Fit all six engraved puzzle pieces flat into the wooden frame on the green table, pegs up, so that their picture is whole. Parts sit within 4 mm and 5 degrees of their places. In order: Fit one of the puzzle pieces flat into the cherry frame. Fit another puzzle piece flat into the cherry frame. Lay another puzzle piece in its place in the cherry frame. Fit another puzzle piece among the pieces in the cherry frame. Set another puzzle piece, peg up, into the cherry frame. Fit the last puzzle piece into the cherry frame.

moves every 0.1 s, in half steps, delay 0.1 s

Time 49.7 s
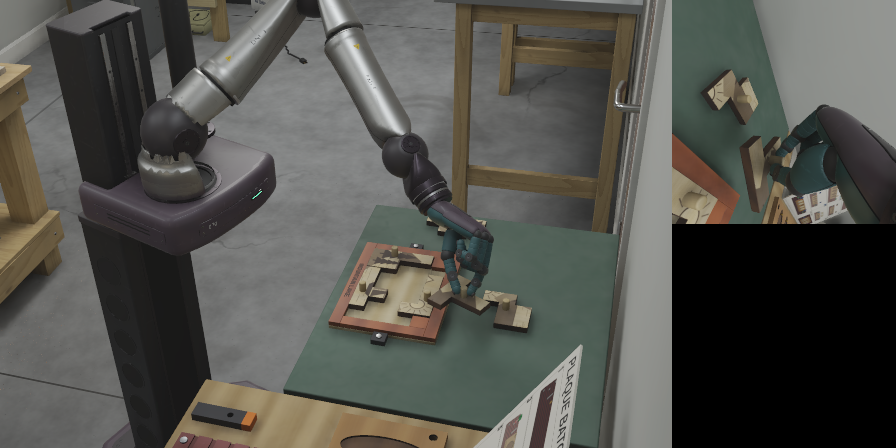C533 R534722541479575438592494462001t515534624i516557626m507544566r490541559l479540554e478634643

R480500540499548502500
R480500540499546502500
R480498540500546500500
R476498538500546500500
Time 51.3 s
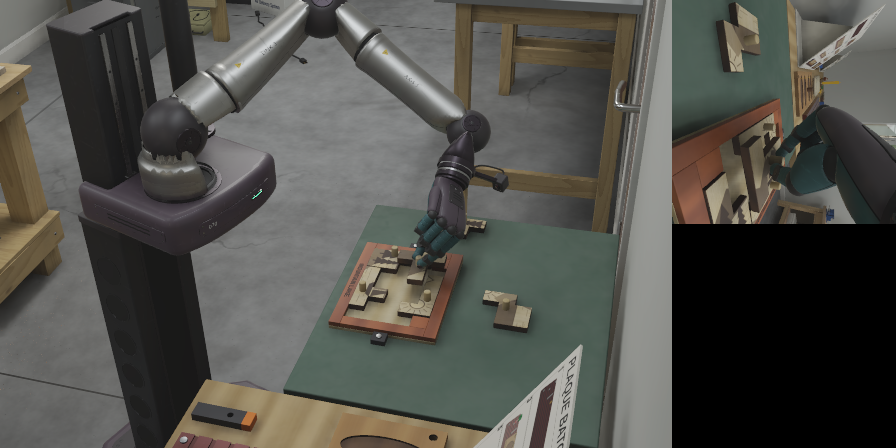C533 R520729567436575484518493402001t516534625i516557626m507544566r490542559l479540554e483648649

R496508501502502501500
hold
hold
hold
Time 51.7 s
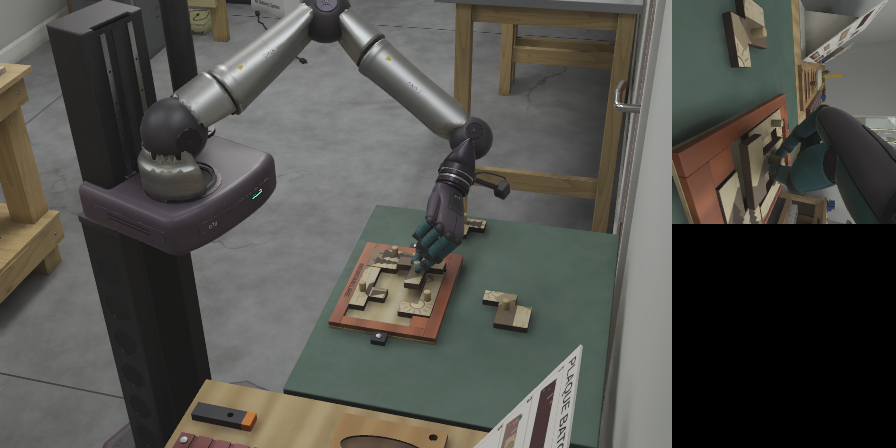C533 R519730567436575485516494401001t517534625i516557626m507544566r490542559l479540554e483648648

R498498499506498500500
R499498497513496500500
R499500497516496501500
R499502497512498502500
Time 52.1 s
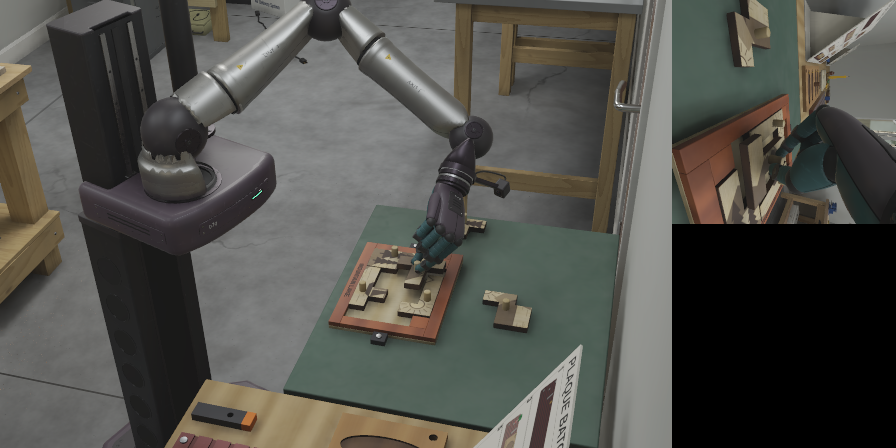C533 R519731567435576489518501402001t517534625i516557626m507544566r490542559l479540554e484646646

R498506499
R498510499504500501500
R498512499
R498512499
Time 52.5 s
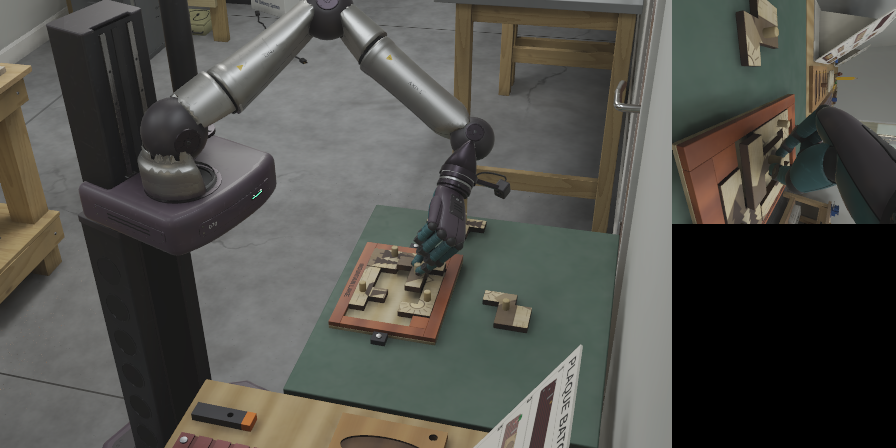C533 R520732567435575491518504402001t517534625i516557626m507544566r490542559l479540554e484646645

R498512499t500507498
R497510501
R498508499
R499504502
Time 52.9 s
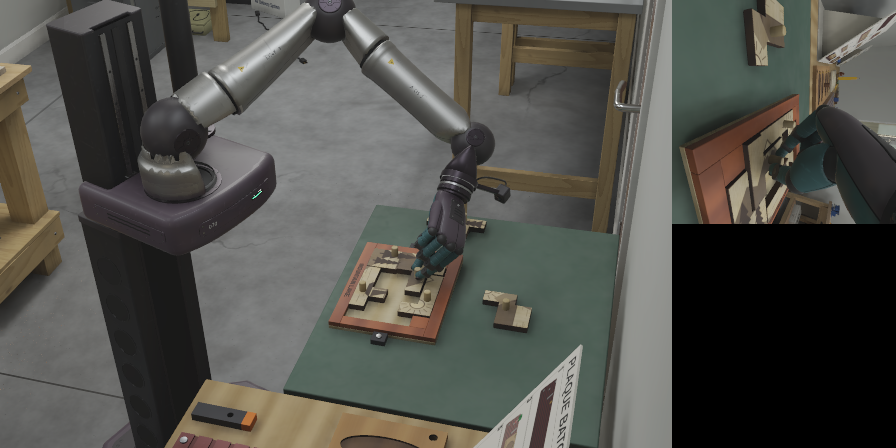C533 R520734567435575491518504402001t516534625i516557626m507544566r490542559l479540554e485647645

R500502500
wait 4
Rt500504499i500496499
Rt501500500i501500500
Rt500498500i500502500
Rt500496500i500504500
Rt500491499i499510499m500500502r500500502l500500501
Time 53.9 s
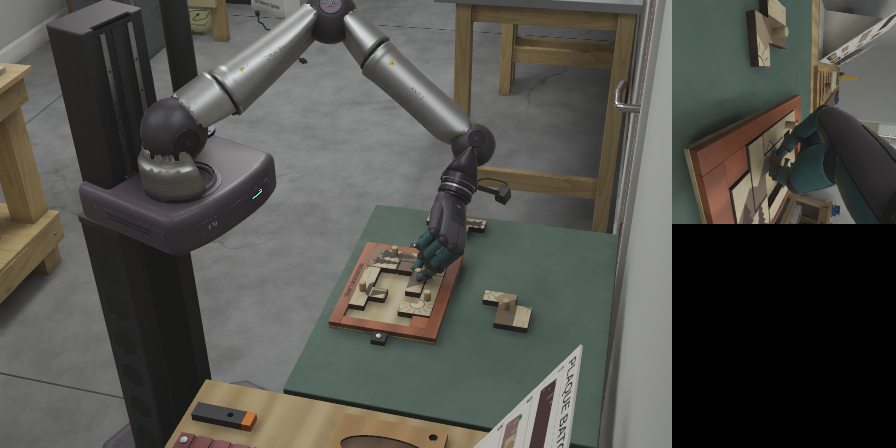C533 R520735567435575491518504402004t516532625i516559626m507544566r490542559l479540554e485647645

Rt500493499r500500503l500499503
Rt499496500i499506500m500500502r500501503l500499504
Rt499500500m500500502r500500502l500499504
R498494499m500500502r500500502l501499502
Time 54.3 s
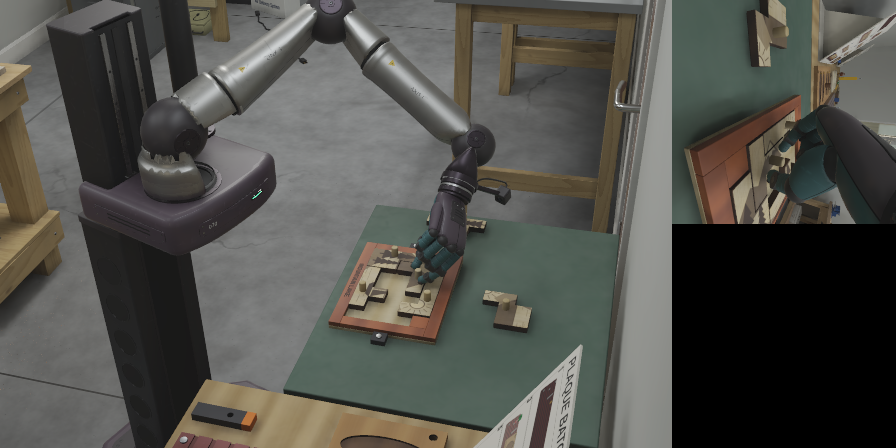C533 R520735567435575491518504402015t515526625i515568626m507544569r490542562l478539558e485647645

R501484498i500499500m500500502r500500502l501500502
R509472492498498499500m500500502r500500502
R522458484498496499500m500500502l500500501
R543456473496490499500m500500502r500499501
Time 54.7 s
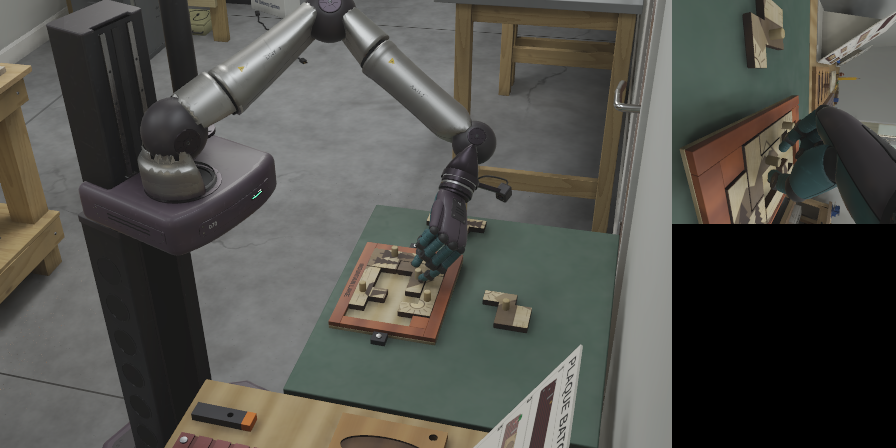C533 R522731566435575490519503402014t515527624i515567626m507544571r490542564l479539559e485646644

R565464459494486498500m500500502
R583480448494482498500r500499501
R594492441492480497500m499500502r500499501
R597498440493480496500
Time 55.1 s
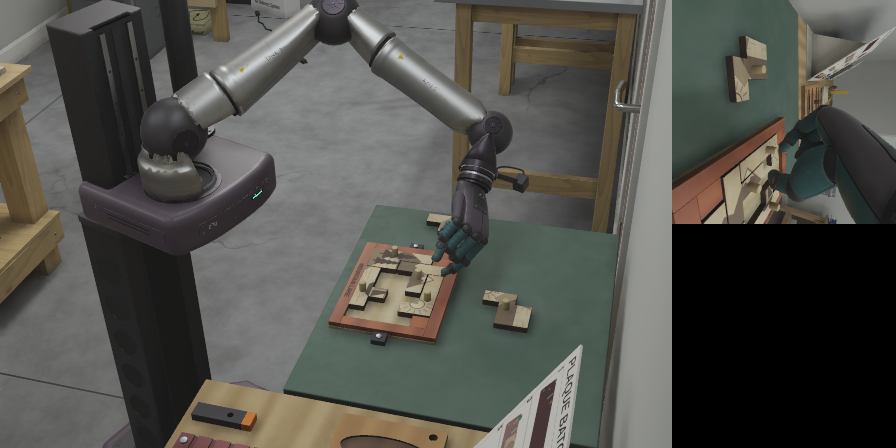C533 R535726557437575481528500404014t515527624i515567626m507544573r490541565l479539560e490649637

R594502441493480496500
R581508448495482496500
R565518459497486497500
R544522471497490497500
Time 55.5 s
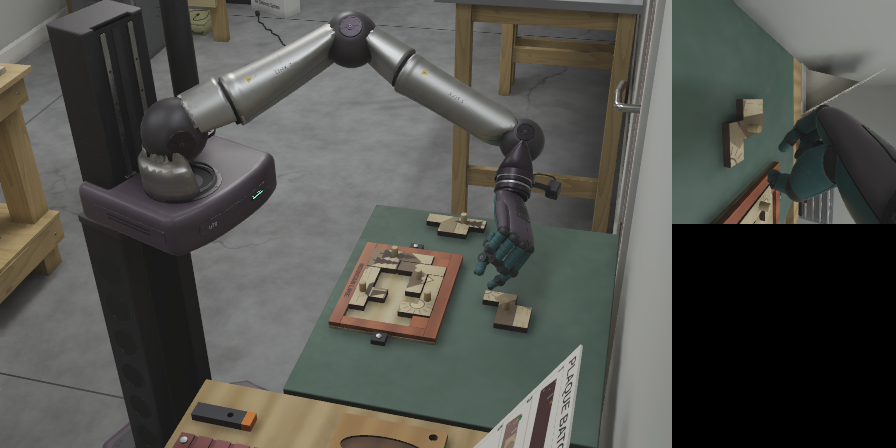C533 R549727549440576473537496407014t515527624i515567626m506544574r490540566l479539560e496656628

R525520483
R509512492
hold
hold
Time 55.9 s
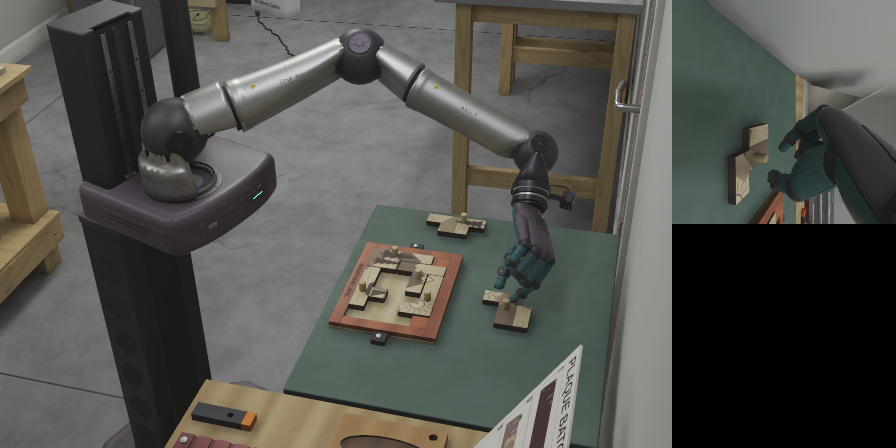C533 R554731546442576470540495409014t515527624i515567626m506544574r490540566l479539560e498660626

hold
R498508499
R498516499
R496524499
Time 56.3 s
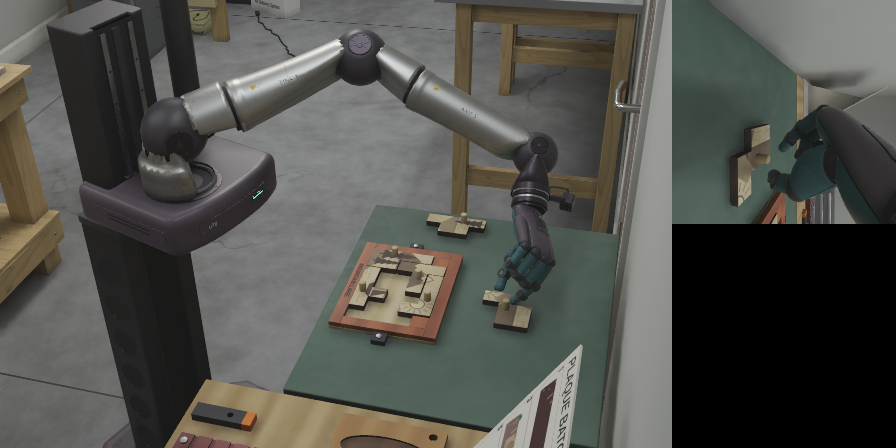C533 R554733545442576470540495409014t515527624i515567626m506544574r490540566l479539560e498661626

R496524499
R498520499
R498514499
hold
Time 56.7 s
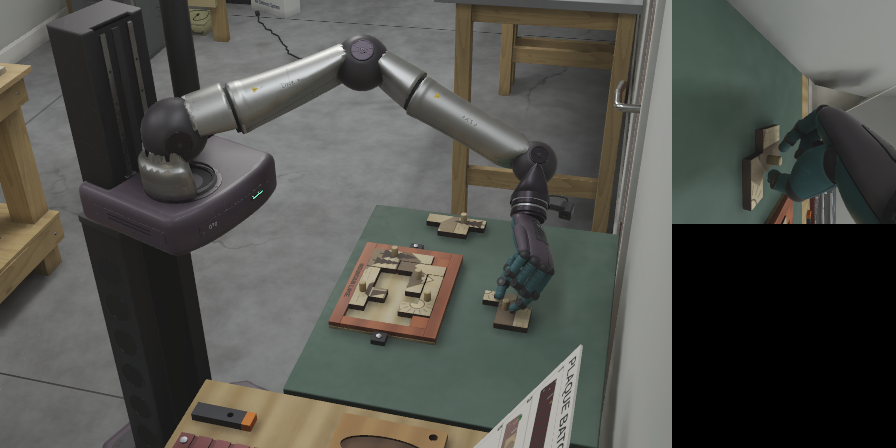C533 R554736545442576470540495409014t515527624i515567626m506544574r490540566l479539560e499663625

hold
hold
Rt500505500i500493500
hold
Rt500505500i500493500
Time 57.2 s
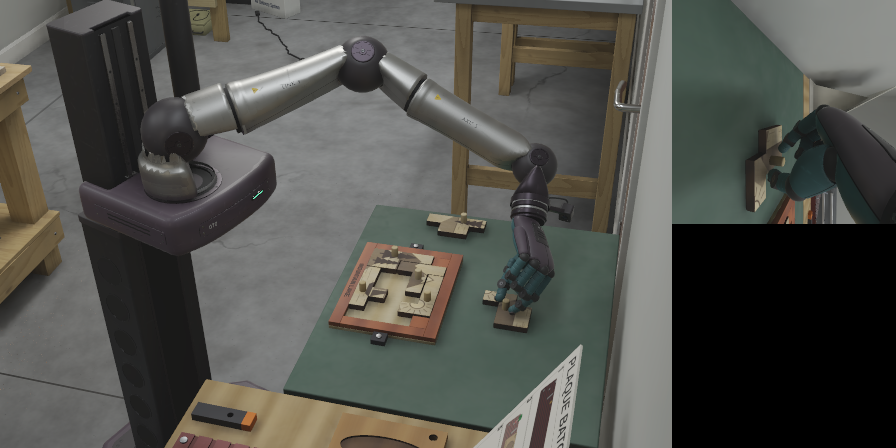C533 R554736545442576470540495409008t515530624i515562626m506544574r490540566l479539560e499663625

Rt500505500i501493500
Rt500504500i501493500
Rt500504500i501493500
Rt500502499i501495498
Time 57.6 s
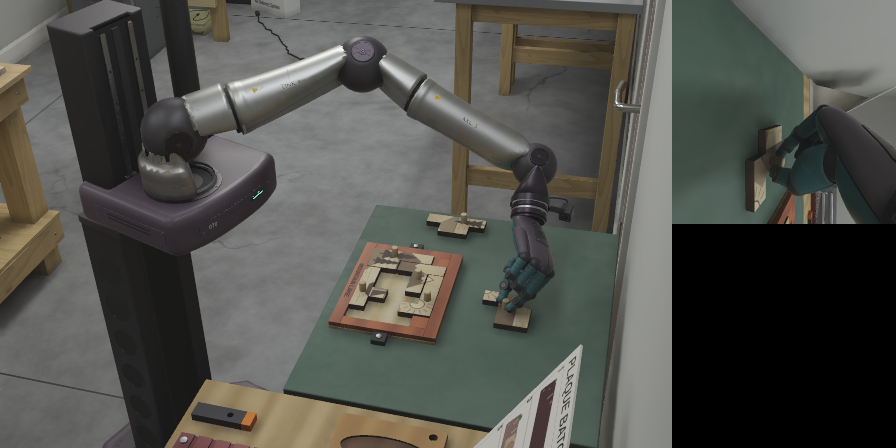C533 R554736545442576470540495409002t515533625i516557627m506544574r490540566l479539560e499663625

Rt500506498i501492497m501500498r500500498l500501498
Rt501507498i501493497m501500497r500500497l501500497
R496494499t501509498i501493498l501500497
R496486499t501508498m500500497r500500497l501500498
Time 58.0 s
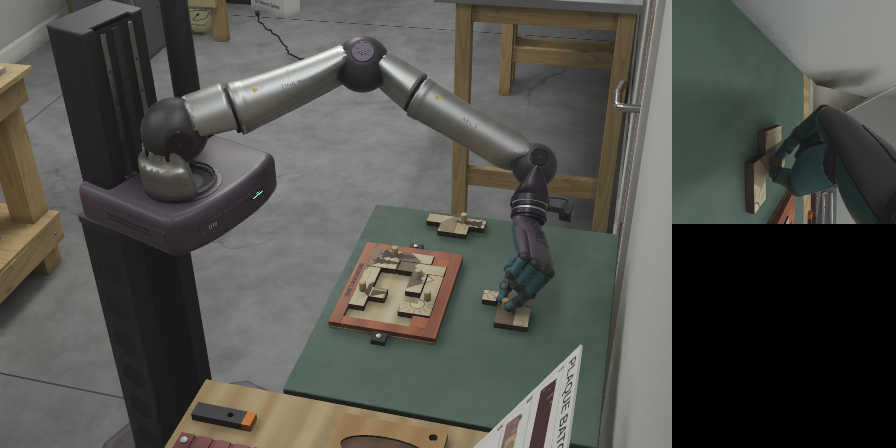C533 R554736545442576470540495409001t515534625i516556626m507544571r490540563l479539557e499663625

R498476499m500500497r500500497l500500498
R498470499
R498470499m500500497r500501498l500501498
R496474499
